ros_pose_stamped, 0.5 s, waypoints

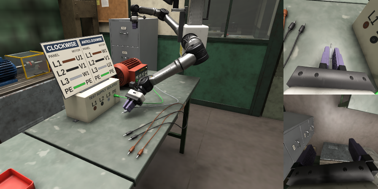R 542 -304 1253, 0 0 -100, 0 100 0, 94. L 419 786 916, 49 68 -55, 81 -59 -1, 13. Camera 238 1608 1374, 11 -90 -41, -99 -12 0
right_pose: {position: {x: 0.5415, y: -0.3042, z: 1.2532}, orientation: {x: 0.000, y: 1.000, z: 0.000, w: 0.000}}
right_gripper: {position: 0.0940}
left_pose: {position: {x: 0.4194, y: 0.7863, z: 0.9157}, orientation: {x: -0.785, y: -0.396, z: -0.424, w: 0.218}}
left_gripper: {position: 0.0127}

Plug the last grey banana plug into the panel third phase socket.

right_pose: {position: {x: 0.5414, y: -0.3043, z: 1.2531}, orientation: {x: 0.003, y: 1.000, z: 0.000, w: 0.000}}
left_pose: {position: {x: 0.4324, y: 0.7735, z: 0.9470}, orientation: {x: -0.843, y: -0.256, z: -0.453, w: 0.140}}
left_gripper: {position: 0.0000}
